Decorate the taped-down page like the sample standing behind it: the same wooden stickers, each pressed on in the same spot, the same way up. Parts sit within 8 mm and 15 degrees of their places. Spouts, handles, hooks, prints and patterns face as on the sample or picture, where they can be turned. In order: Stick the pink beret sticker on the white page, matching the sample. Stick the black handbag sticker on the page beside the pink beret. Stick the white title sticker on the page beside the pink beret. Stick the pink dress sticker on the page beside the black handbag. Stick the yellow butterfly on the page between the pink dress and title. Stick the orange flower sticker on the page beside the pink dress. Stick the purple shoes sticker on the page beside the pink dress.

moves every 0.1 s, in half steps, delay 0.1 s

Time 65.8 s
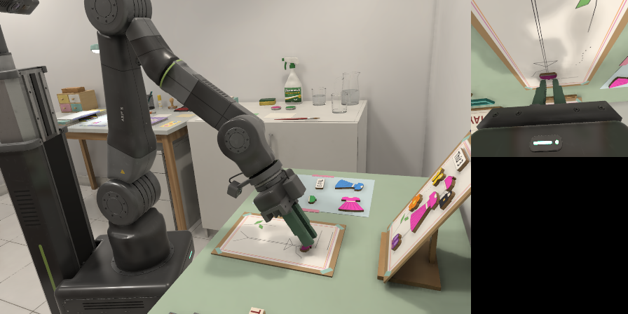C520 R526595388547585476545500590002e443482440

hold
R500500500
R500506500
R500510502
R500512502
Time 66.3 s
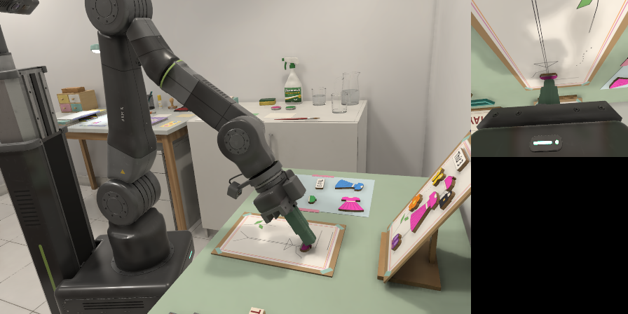C520 R526596388547585476545500590000e443482439

R498512502
R498512500500500500500
hold
hold
R498492502
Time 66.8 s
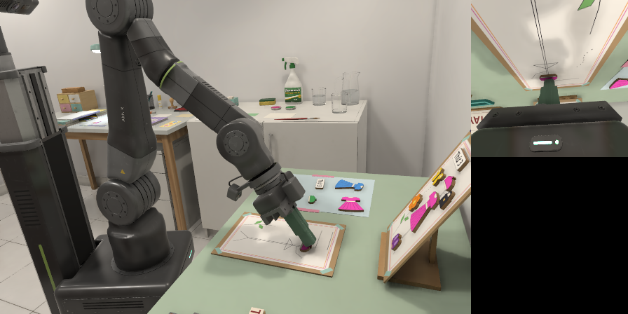C520 R526596388548584476544500590000e444482439

R497474506502500502532
R495466526500502500500
R488472549500506500500
R481480574500510500500
R477484592500512500500
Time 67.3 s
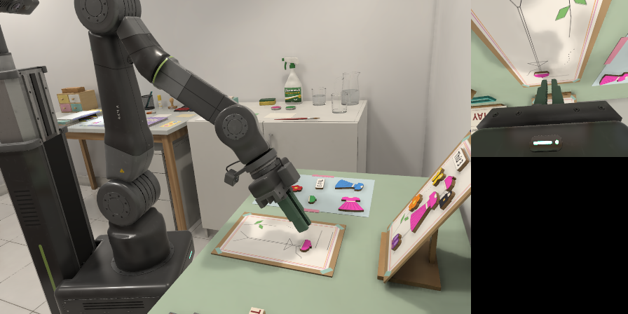C520 R524590395547585475547500588019e437481443

R473488602500512498500
R473492605500512498500
R473498605500512500500
R473504605500514500500
R476508600502512498500
